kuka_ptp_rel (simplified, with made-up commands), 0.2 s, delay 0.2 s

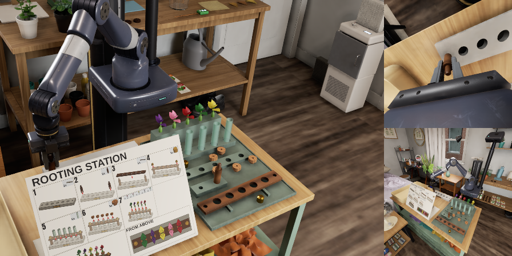R joints 51 56 64 0 61 -46, 411 -438 69, -1 0 -100, 8 100 0, 20. Torso joints 477. Base. Camera 1536 -715 1019, -67 47 -58, 53 85 8

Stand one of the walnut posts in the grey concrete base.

PTP_REL {A1 0.00, A2 0.13, A3 -0.25, A4 0.04, A5 0.13, A6 -0.02}
GRIP(38.3)
